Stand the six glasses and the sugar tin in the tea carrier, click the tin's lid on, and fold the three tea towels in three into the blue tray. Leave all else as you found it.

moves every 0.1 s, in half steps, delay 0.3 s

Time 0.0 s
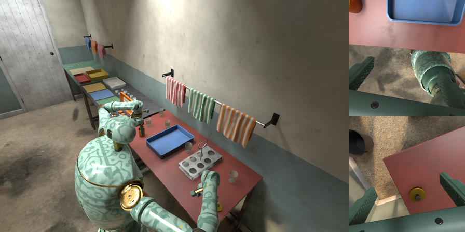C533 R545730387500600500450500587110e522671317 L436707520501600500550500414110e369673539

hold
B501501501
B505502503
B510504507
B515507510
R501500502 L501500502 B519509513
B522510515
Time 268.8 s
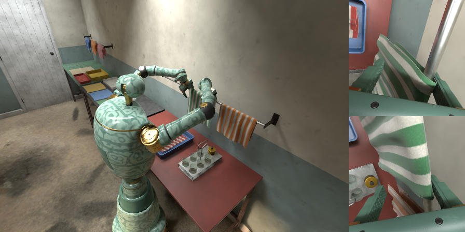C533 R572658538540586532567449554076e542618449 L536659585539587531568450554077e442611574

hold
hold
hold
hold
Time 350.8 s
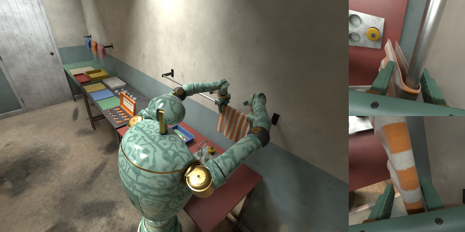C533 R628662477523596518575471560045e591620399 L591662524523596518575471559045e508619498

R500506500
hold
hold
hold
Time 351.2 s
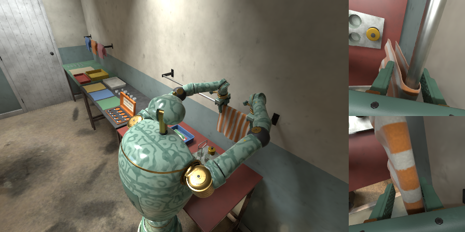C533 R628662477523595518575470560035e591620399 L591662525523596518575471559043e508619498

hold
hold
hold
hold
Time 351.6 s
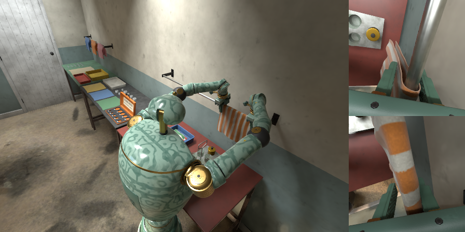C533 R628663477523596518575471560035e591620399 L591662525523596518575471559035e508619498

L499498496
hold
hold
L497498497
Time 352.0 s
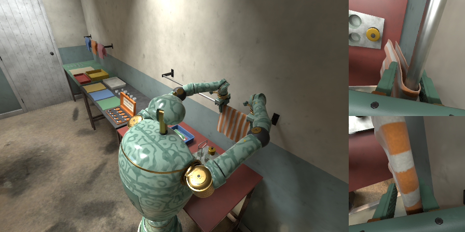C533 R628663477523596518575471560035e591620399 L591662525523596518575471559035e508619498

hold
hold
hold
hold
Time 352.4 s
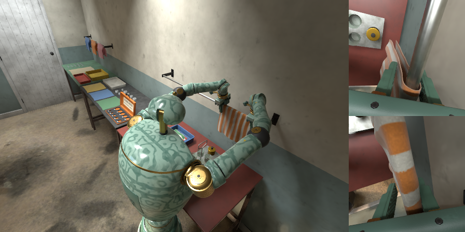C533 R628663477523596518575471560035e591620399 L591662524523596518575471559035e508618498

hold
hold
hold
hold
